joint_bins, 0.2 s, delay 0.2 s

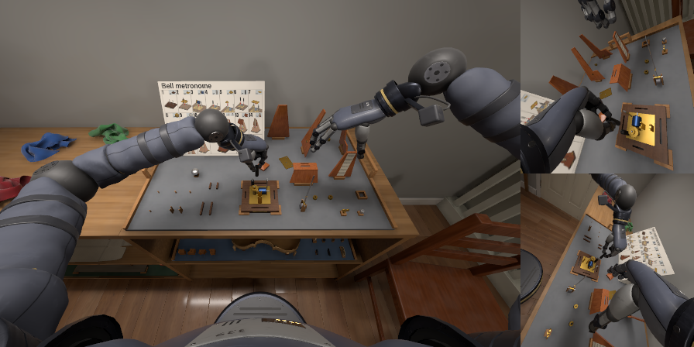R joints 87 62 -72 108 111 -73 -29, 476 -199 1087, 0 0 -100, 25 97 0, 96, tips 15 -12 123, 21 106 124, 4 106 125, -13 107 122, -28 104 102. L joints 72 33 -73 107 65 -64 19, 519 12 977, 1 -2 -100, -60 80 -2, 0, tips 15 -36 124, 16 -58 125, 6 -44 66, -10 -42 59, -22 -41 53. Torso joints 703. Base. Head 0 50. Camera 127 0 1410, 64 0 -77, 0 -100 0

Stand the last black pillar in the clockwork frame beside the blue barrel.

128 128 128 128 128 128 128 255 128 128 128 128 128 128 128 128 128 128 128 128 128 128 128 125 125 126 125 125 130 127 0 129 127 128 128 129 128 128 128 127 128 128 127 128 128 128 128 128 128 128 128 128
